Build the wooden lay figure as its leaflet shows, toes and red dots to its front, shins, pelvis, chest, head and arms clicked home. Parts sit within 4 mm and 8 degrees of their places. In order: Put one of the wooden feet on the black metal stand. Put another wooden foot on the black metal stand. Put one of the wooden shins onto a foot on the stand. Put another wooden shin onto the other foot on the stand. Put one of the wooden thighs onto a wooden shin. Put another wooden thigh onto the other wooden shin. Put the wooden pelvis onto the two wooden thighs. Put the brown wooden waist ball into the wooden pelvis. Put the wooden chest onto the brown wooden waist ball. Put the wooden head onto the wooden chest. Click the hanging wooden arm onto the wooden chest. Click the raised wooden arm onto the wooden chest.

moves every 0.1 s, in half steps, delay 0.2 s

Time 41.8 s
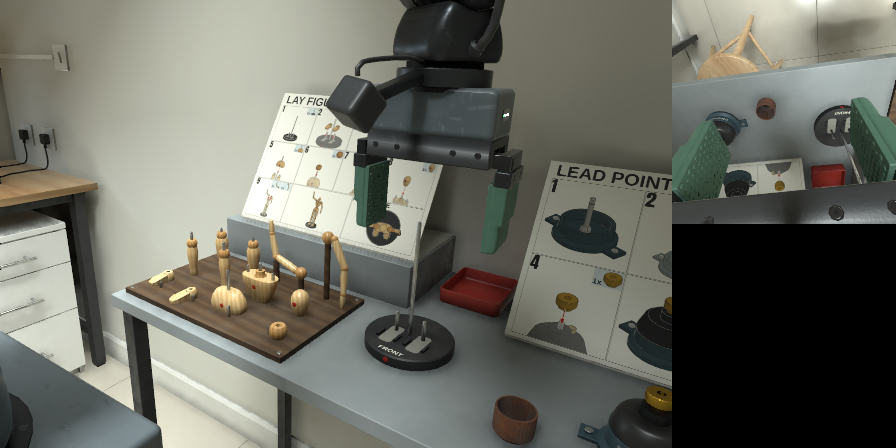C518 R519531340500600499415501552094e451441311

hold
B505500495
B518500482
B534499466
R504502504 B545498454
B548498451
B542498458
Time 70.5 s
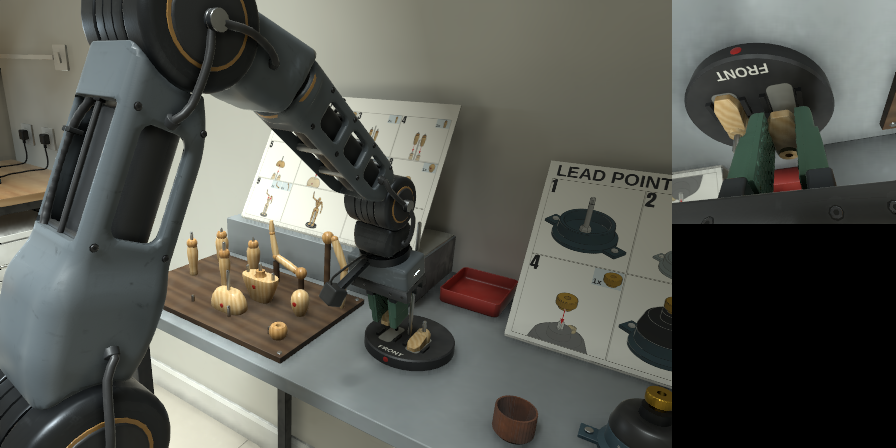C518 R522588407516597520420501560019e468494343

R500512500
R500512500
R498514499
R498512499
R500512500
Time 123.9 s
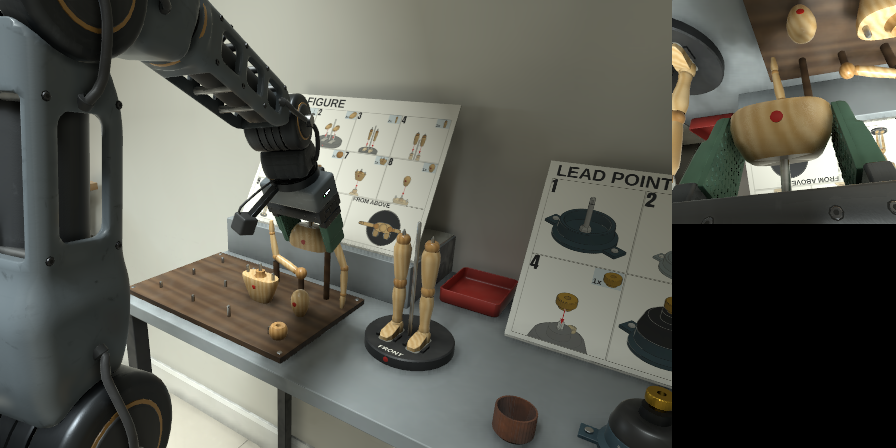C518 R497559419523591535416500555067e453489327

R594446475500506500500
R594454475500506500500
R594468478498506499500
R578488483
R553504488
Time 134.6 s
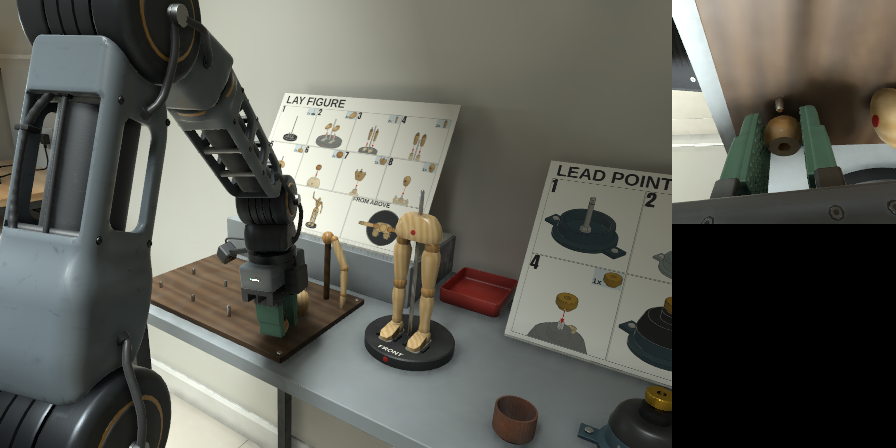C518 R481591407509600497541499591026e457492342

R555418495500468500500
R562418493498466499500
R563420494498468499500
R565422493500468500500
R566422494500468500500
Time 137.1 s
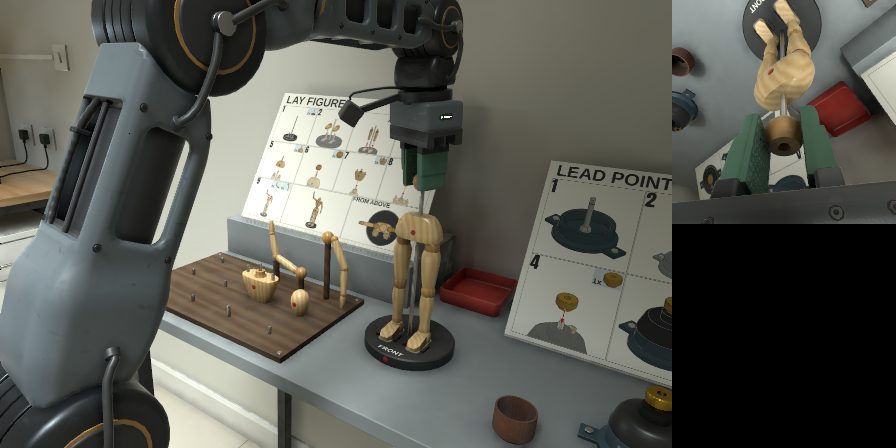C518 R530537408509600503461501592026e470494343

R500510500
R500512500
R500512500
R500512500
R500512500
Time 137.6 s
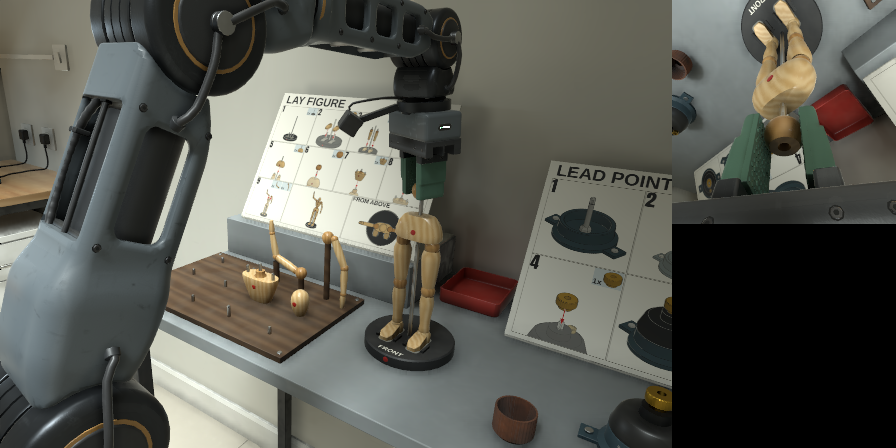C518 R530540408509600503461501592025e470494343

R500512500
R500510500
R500512500
R500512500
R500512500
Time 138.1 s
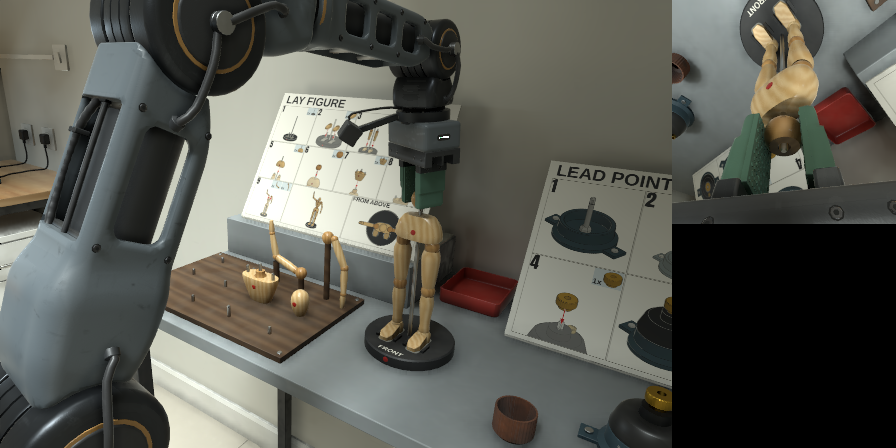C518 R530544408509600503461501592025e470494343

R500510500
R500512500
R500512500
R500510500
hold
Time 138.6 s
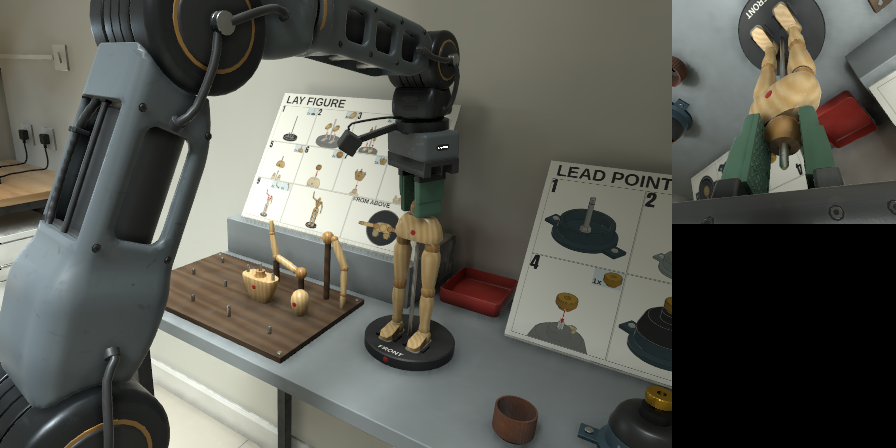C518 R530546408509600503461501592025e470494343

R500500500
hold
hold
hold
hold
hold
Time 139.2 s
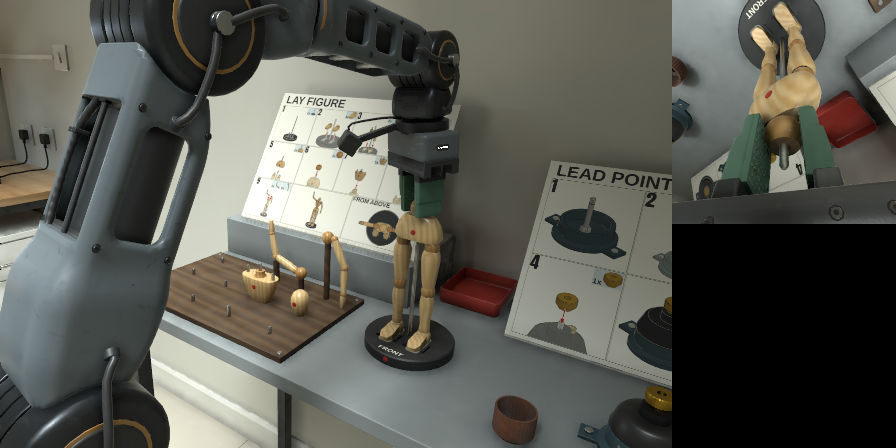C518 R530546408509600503461501592025e470494343

R500500500500500500514
hold
hold
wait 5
R491486495
R476474491500500500540
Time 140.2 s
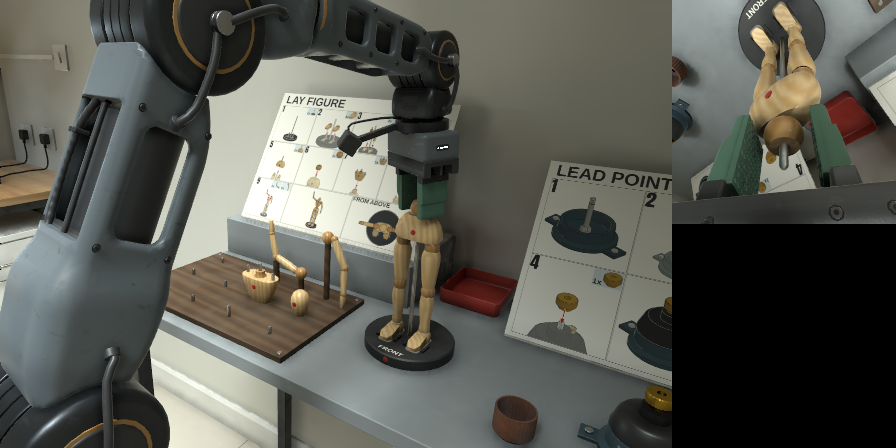C518 R530546408509600503461501592039e470494343

R459472493500496500540
R448482502500492500540
R431504516500486500540
R416528528500482500540
R413544538499480502534
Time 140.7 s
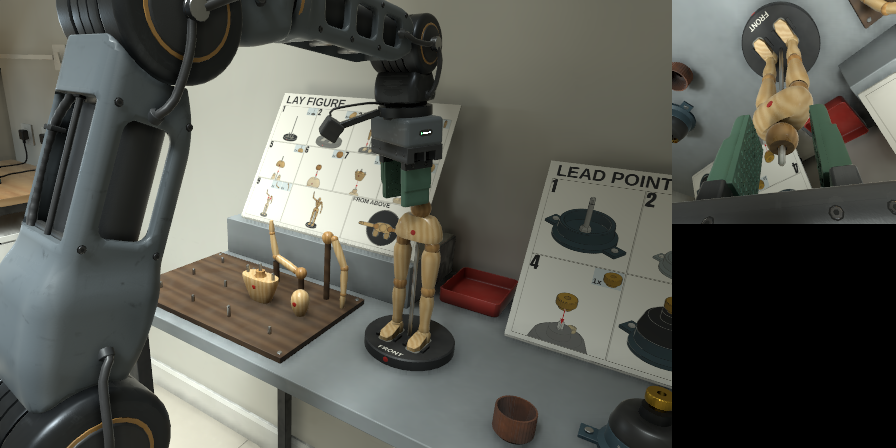C518 R520541407509600503458501591047e463491339

R416550541499478502500
R422556543500478500500
R424558544502478501500
R425558545502478501500
R425558545502476501500
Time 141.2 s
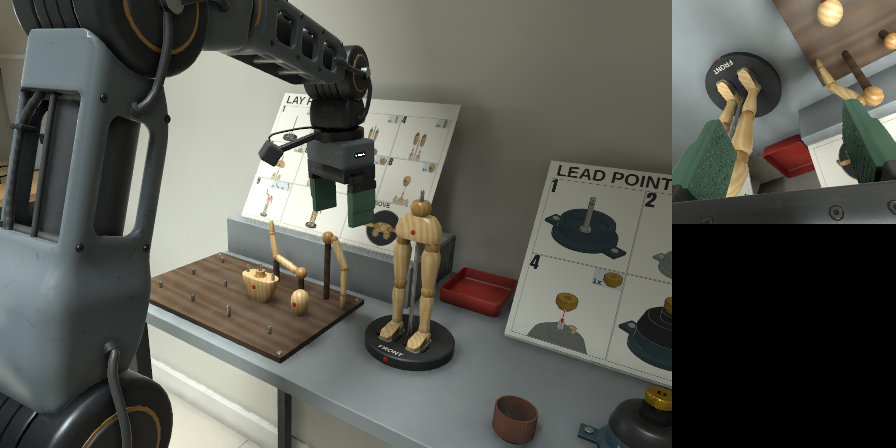C518 R499554418509600504441502581086e459491341

R425560545500476500500
R427560544500474500500
R427560544502474501500
R429554541502476501500
R444542532502482501500
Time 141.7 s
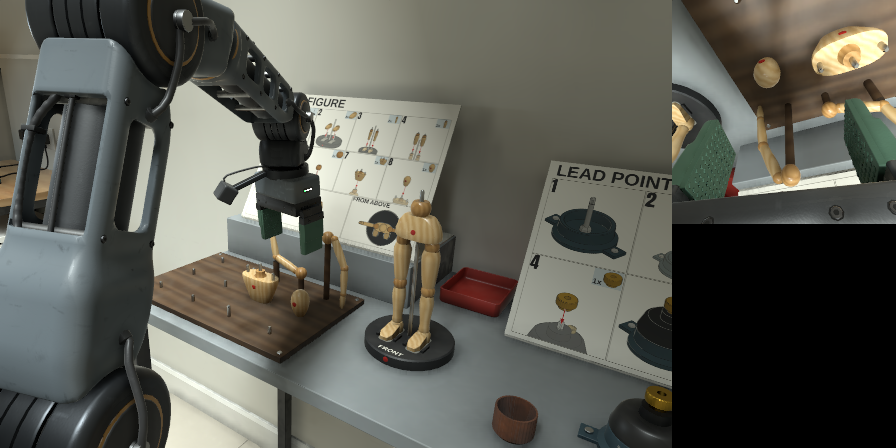C518 R479570430507600506424502565086e457494350

R463528521502488501500
R481514511
R493506505499498502500
hold
R501500498500500500500
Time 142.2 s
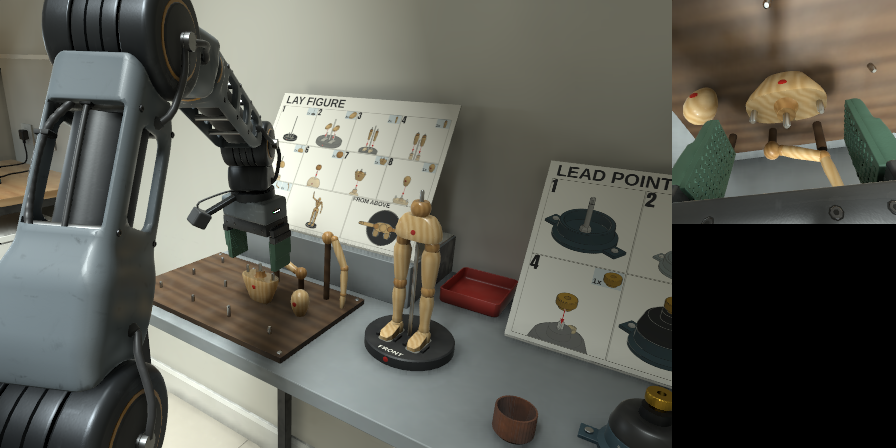C518 R468578436506600507417501556086e455496356

R501498498
R500500500
R503514503
R506530505
R505538504
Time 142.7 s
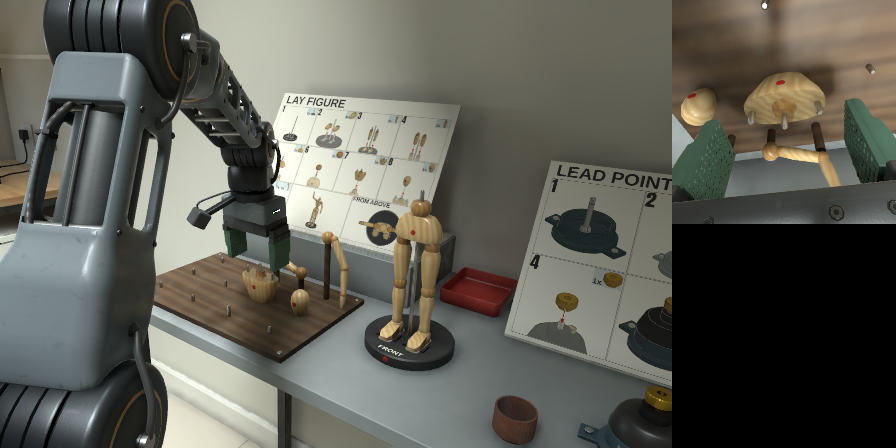C518 R468578437506600507417501556086e455497356

R502538501
R500530500
R500522500
R500512500
R500504500
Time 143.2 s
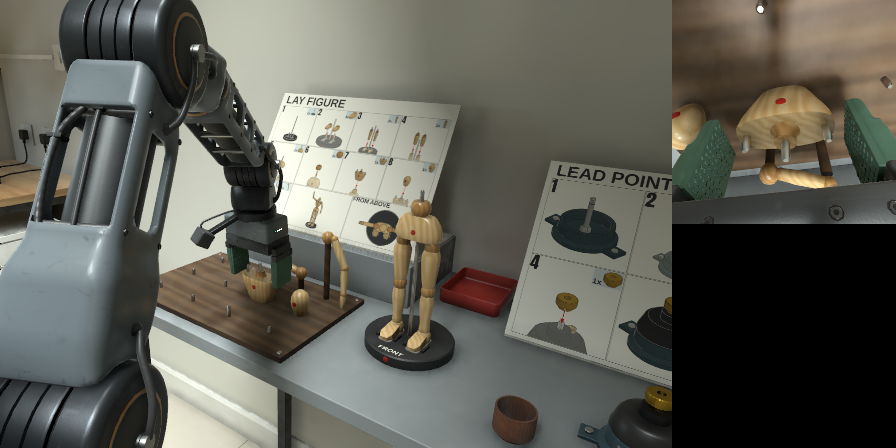C518 R469587437506600507417501556086e456499360

hold
R500500500500500500460
R500500500500500500460
R500500500500500500460
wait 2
R500500500500500500460
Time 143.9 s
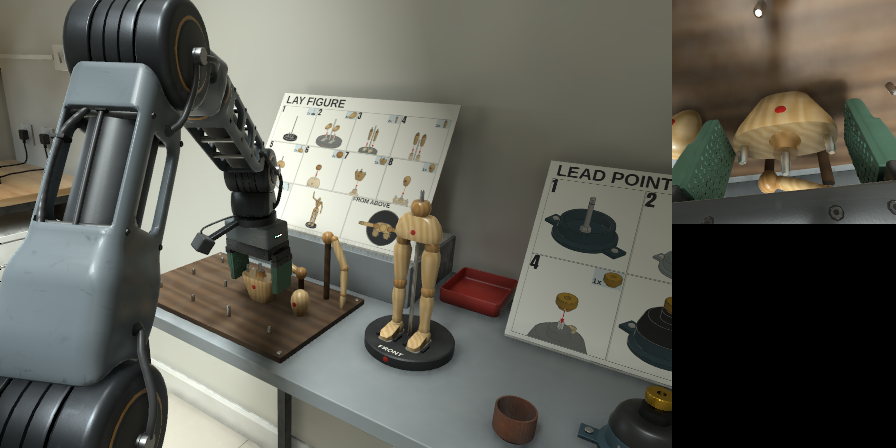C518 R469588437506600507417501556081e456499360

R500500500500500500490
R500500500500500500490
R500500500500500500490
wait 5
R500480500
R503460500
R512446494
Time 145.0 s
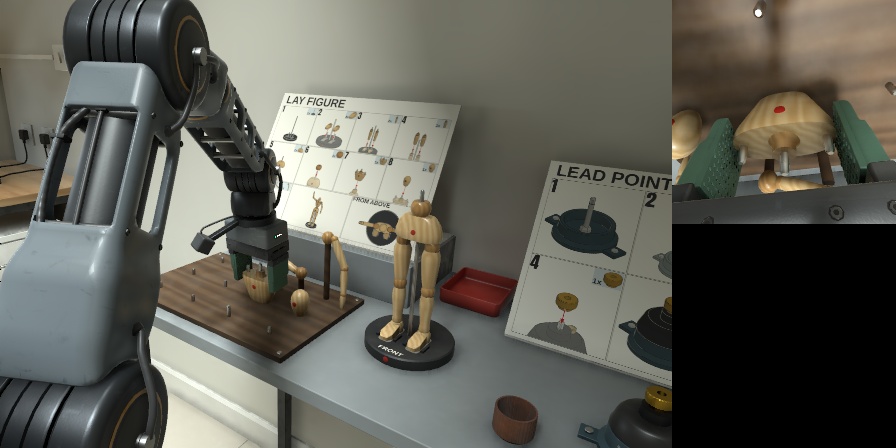C518 R469588437506600507417501556070e456499360

R526444490
R549438480
R567434471500502500500
R576432469
R576432469500502500500
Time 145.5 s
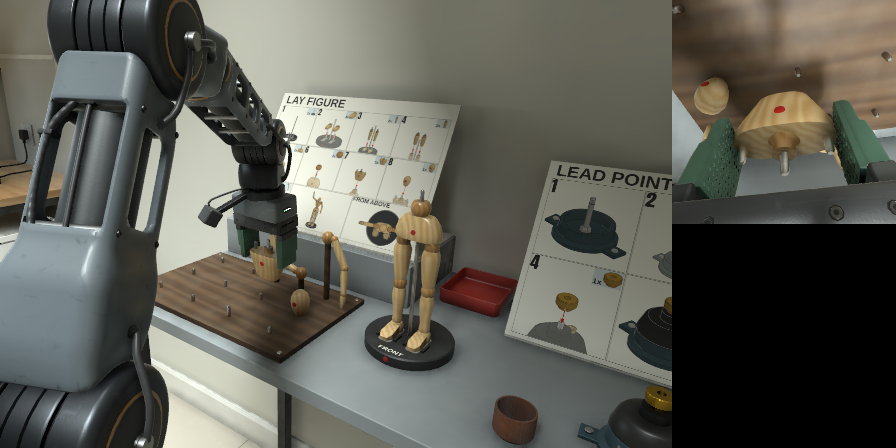C518 R476573434506600507417501556070e457495352

R577432472
R577430472498502499500
R575430470498504499500
R574428472
R575426473501502498500
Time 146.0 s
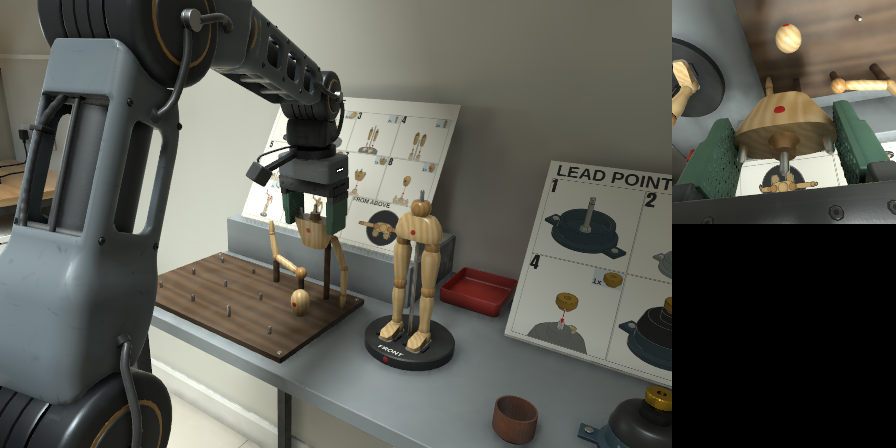C518 R496555426506600507418501557070e461493345

R574426475500504500500
R574428475
R574430472
R574440465498502499500
R571452457
